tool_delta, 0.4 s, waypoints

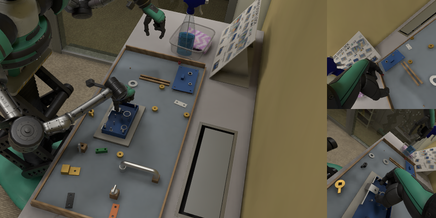R -97 1020 980, -5 100 1, 24 0 97, 17, tips 15 24 124, 16 69 126, 6 43 74, -10 41 66, -22 40 59. L 33 889 1300, 0 100 0, -96 0 27, 28, tips 15 -17 124, 15 -76 125, 6 -43 74, -9 -40 66, -21 -39 59. Base. Camera 1838, 6 72 69, 100 -8 0

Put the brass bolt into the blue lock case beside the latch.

R500500493500500500501t500500500i500500500m500500500r500500500l500499501 L500500500t500500500i500500500m500500500l501500500 B500500500
